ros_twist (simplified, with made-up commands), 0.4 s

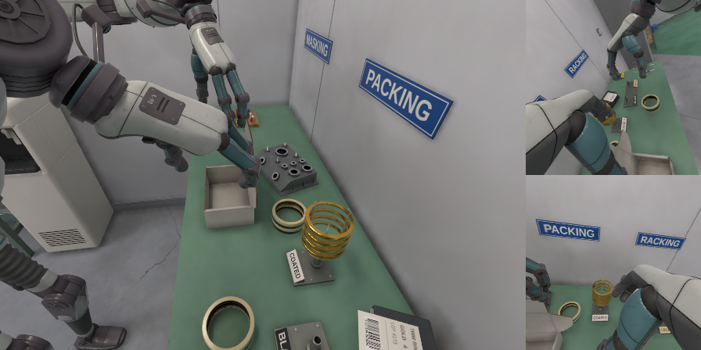R 693 1 1166, 9 38 -92, 99 -17 3, 90, tips 22 2 153, 30 113 155, 6 114 154. L 666 216 1171, 0 0 -100, -65 76 0, 119, tips 21 14 152, 30 -130 154, 6 -130 154. Base. Camera 776 -307 1400, 0 78 -62, 100 2 2

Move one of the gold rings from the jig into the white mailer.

right_twist: {linear: {x: 0.046, y: -0.155, z: -0.154}, angular: {x: 0.69, y: -0.12, z: -0.29}}
right_gripper: {position: 0.057}
right_thumb: {thumb_x: 0.000, thumb_y: 0.033, thumb_z: 0.000}
right_index: {index_x: 0.000, index_y: -0.035, index_z: 0.000}
right_middle: {middle_x: 0.000, middle_y: -0.034, middle_z: 0.000}
left_twist: {linear: {x: 0.124, y: -0.095, z: -0.061}, angular: {x: 0.00, y: 0.00, z: 0.00}}
left_gripper: {position: 0.119}
left_thumb: {thumb_x: 0.000, thumb_y: 0.000, thumb_z: 0.000}
left_index: {index_x: 0.000, index_y: 0.000, index_z: 0.000}
left_middle: {middle_x: 0.000, middle_y: 0.000, middle_z: 0.000}
cmd_vel: {linear: {x: 0.000, y: 0.001}, angular: {z: 0.002}}
